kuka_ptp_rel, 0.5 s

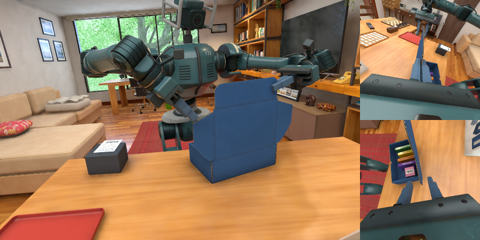R joints 99 44 -97 68 -46 79 -74, 558 -198 236, -4 64 -77, 100 8 1, 39. L joints 79 48 -76 86 -33 54 110, 535 88 275, 7 -95 -29, -100 -7 0, 2. Torso joints 372. Base. Camera 1052 -361 377, -92 26 -29, 29 95 -7

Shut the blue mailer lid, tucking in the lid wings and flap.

R: PTP_REL {A1 0.00, A2 -0.04, A3 0.00, A4 -0.05, A5 0.00, A6 0.02, A7 0.00}
L: PTP_REL {A1 -11.15, A2 8.12, A3 7.99, A4 18.04, A5 -9.41, A6 -18.23, A7 -30.86}
L: GRIP(0.0)
